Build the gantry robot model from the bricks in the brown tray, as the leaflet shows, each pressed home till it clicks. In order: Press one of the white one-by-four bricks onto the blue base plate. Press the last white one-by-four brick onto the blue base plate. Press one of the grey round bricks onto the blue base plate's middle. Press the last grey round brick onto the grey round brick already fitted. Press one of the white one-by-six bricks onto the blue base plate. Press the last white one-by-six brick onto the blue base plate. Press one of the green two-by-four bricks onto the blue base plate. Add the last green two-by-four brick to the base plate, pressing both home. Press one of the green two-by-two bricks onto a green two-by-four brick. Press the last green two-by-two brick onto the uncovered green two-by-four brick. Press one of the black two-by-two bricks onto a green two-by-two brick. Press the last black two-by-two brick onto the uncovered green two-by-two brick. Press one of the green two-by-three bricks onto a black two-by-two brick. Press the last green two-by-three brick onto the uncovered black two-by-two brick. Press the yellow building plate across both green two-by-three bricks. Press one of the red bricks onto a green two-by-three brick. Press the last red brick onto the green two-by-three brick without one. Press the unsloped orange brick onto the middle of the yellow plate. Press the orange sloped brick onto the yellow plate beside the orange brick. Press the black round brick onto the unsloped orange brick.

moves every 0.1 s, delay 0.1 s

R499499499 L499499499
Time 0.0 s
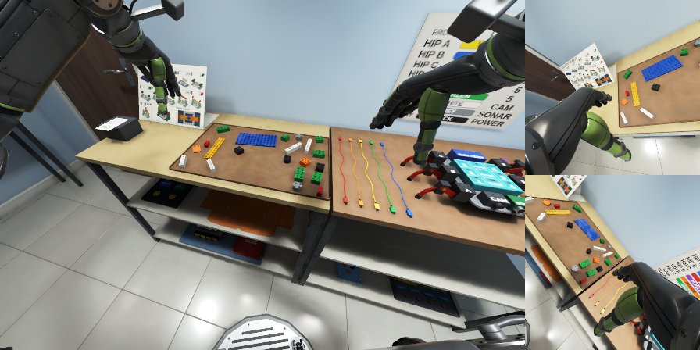C543 R560542323500600500490500599096t515488623i521606624m504606625r487607622l472604602e621515252 L441540364500600500511500401096t515512623i521394624m504394625r487393622l472396602e399533292

R499496499 L499496499
R499490499e500491500 L500490498e500491500
R500482498e501483500 L500482498e499483500
R500475498e500477500 L499475499e500477500
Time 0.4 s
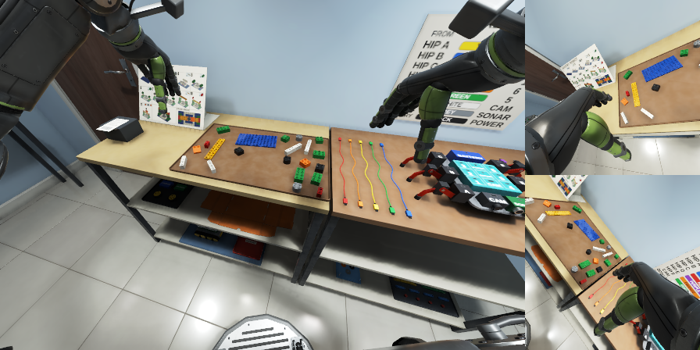C543 R560542323500600500490500599096t515488623i521606624m504606625r487607622l472604602e620516252 L441540364500600500511500401096t515512623i521394624m504394625r487393622l472396602e400533293

R499472499e499476499 L499472499e502475500
R499475499e499478500 L499475498e501477500
R499477498e500479500 L499477498e500479500
R499479498e500479500 L499479499e499480500
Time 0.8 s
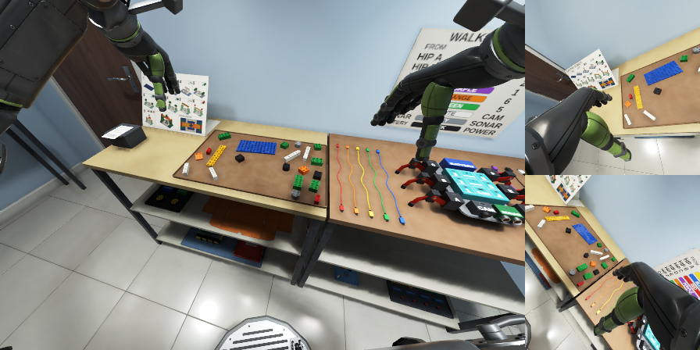C543 R560541323500600500490500599096t515488623i521606624m504606625r487607622l472604602e620515252 L441539364500600500511500401096t515512623i521394624m504394625r487393622l472396602e400533292

R499479499e500479500 L499480499e499480500
R500484499e502482501 L499485499e498483500
R500492499 L499492499e498490500
hold
